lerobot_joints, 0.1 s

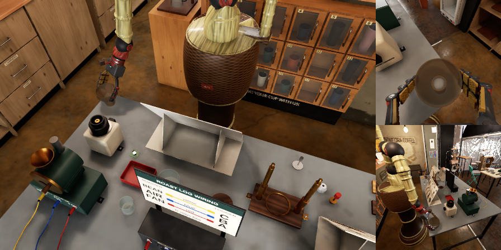R joints 64 28 54 87 134 26 15, 364 -492 82, 49 -29 -82, -52 -86 -1, 108. Torso joints 411. Camera 1122 297 1062, -57 -25 -78, -38 92 -2
{"j1.pos": 64.4, "j2.pos": 27.9, "j3.pos": 54.3, "j4.pos": 86.6, "j5.pos": 134.0, "j6.pos": 26.2, "j7.pos": 14.8, "grip.pos": 82, "t1.pos": 411.1}

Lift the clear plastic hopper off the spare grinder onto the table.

{"j1.pos": 64.4, "j2.pos": 27.9, "j3.pos": 54.2, "j4.pos": 86.6, "j5.pos": 133.9, "j6.pos": 26.1, "j7.pos": 14.9, "grip.pos": 100, "t1.pos": 411.1}
